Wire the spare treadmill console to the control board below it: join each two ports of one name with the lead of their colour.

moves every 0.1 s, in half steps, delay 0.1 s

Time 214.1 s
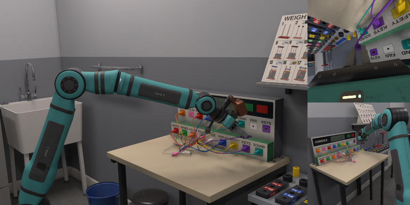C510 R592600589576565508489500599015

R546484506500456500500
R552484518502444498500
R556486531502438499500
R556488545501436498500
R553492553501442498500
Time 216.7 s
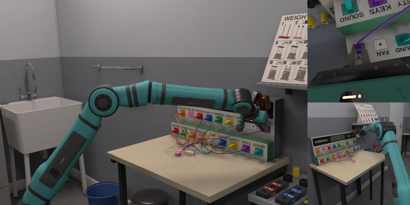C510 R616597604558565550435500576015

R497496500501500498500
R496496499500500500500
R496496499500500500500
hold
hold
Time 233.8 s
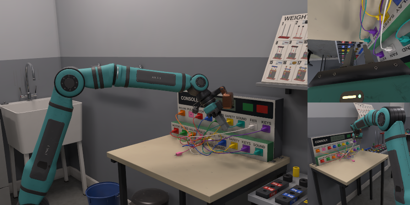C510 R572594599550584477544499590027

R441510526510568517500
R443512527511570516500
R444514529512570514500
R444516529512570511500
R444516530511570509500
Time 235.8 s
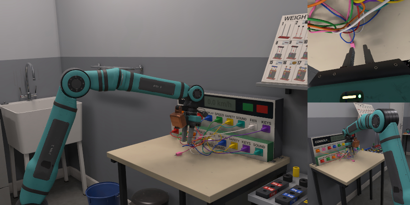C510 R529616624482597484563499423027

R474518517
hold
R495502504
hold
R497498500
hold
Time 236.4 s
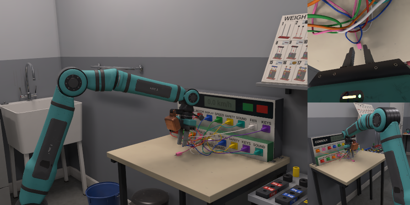C510 R524620627481597487558500418027

R497498498
R493504495
R489514492501498498500
R481528489501496498500
R476540485500494500500
R479542488
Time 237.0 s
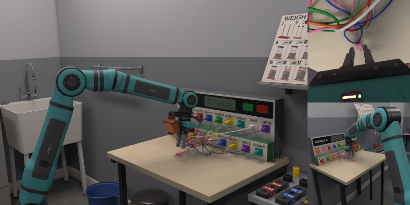C510 R522623626482597487559500419027

R487538490
R494526495
R497516498498500499492
R498506499498494499500
R498502499500484500500
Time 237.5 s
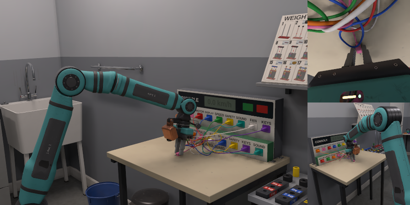C510 R520630624482597486560500420019

R501498498499470502500
R503498497499456502500
R504498496497444503500
R504496496496438501500
R505496496493438504500
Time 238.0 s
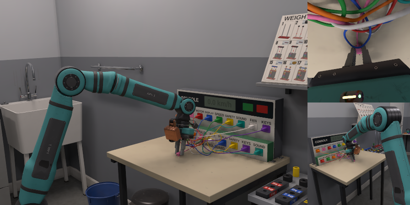C510 R521630623485597481580500440019

R505496497487440506500
R505496497477444508500
R504496498467446510500
R504494499460448508500
R503494497456450505500
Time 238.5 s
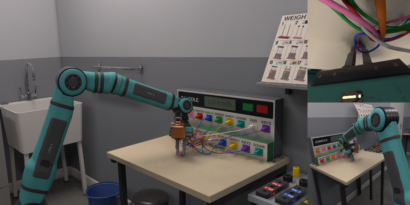C510 R522630623492592462598500478019

R504494497456450502500
R504494498456450501500
R504494498460452497500
R504494500462456494500
R504494498470466495500
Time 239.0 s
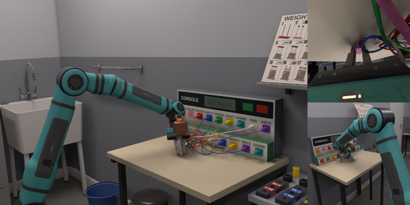C510 R524629622509576436599500514019

R502496500479476494491
R502498499488486497491
R498498499494494498492
R498498499498498499492
R498496499500500500493
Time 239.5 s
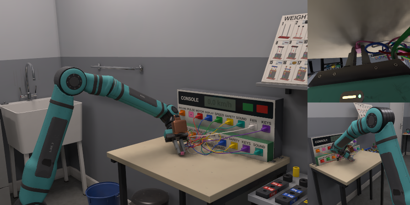C510 R524629623521567429596500528015

R498484499
R499470498
R499456498
R499452498
R498464499
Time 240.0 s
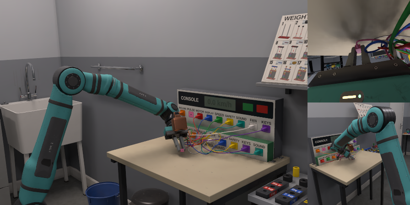C510 R524624622521567429596500528015

R498478499
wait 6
R499498498
hold
hold
R494498484504502501500
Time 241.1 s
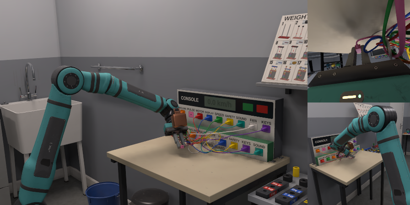C510 R524621622521567429596500528015

R490500470510506503500
R482502447526516505500
R477506435540526507500
R476518432542528507500
R478530440536524506500
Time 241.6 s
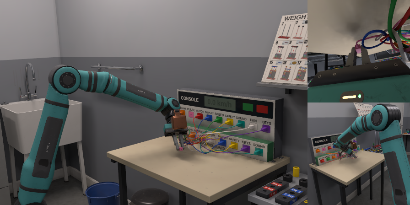C510 R522622615514575436598500521015

R486538461522514504500
R491534479
R495524493
R496516498500500500510
R498508498500500500503
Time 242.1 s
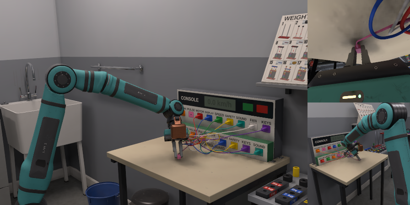C510 R519629608506585448599500510015

R498502498498500500500
R500496498484500498500
R498494498468500497500
R500494500456500496500
R498494500454500495482
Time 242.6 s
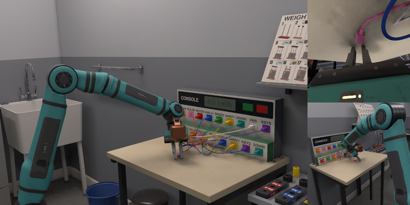C510 R519630607506581442600500510018

R500494500468500497500
R498494500482500498500
hold
R498494498
R498484498
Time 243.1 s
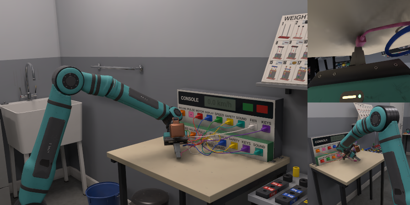C510 R519629607507567426600500510000

R498470498
R498456500
R498452500
R500464500
hold
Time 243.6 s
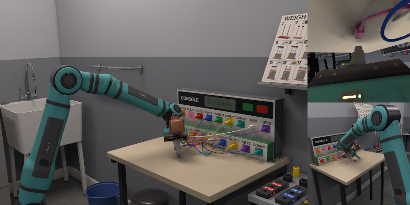C510 R519623607507567426600500510000

hold
hold
hold
R497494506500500500531
R498492518502500500500
R500488538
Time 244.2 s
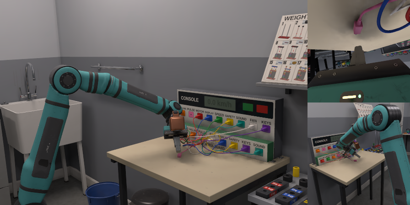C510 R519621607507567426600500510001

R500486556504500500500
R501488568504500500500
R501490570504500500500
R500494556504500500500
R500494542
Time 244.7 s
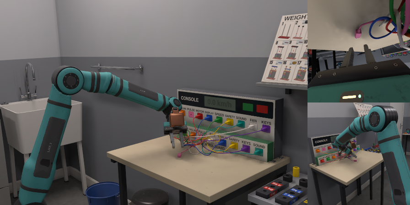C510 R520619618507568427600500510031

hold
R499498510
hold
hold
hold
